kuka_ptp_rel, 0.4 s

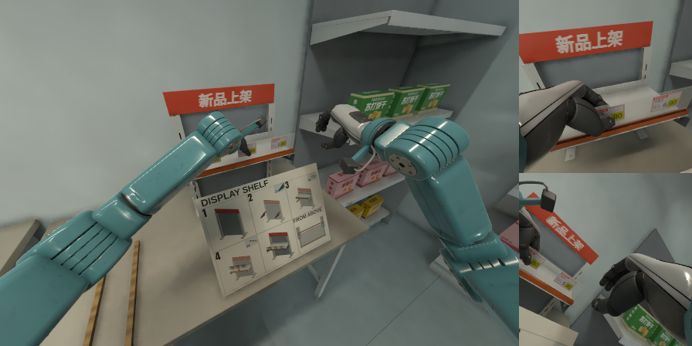R joints 48 45 -11 135 25 -79 37, 548 -269 410, 71 3 -71, 71 3 71, 28, tips 15 25 124, 21 68 125, 4 68 126. L joints 82 -1 -56 75 21 -77 91, 662 -82 322, 32 -51 -79, -92 -36 -14, 0, tips 16 -41 123, 21 -54 124, 5 -55 124. Torso joints 276. Base. Head -12 35. Camera 167 -18 588, 80 -17 -57, -21 -98 0

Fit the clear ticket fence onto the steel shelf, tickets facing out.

R: GRIP(27.9)
L: PTP_REL {A1 -0.85, A2 0.06, A3 -0.32, A4 0.06, A5 -0.64, A6 0.59, A7 0.29}
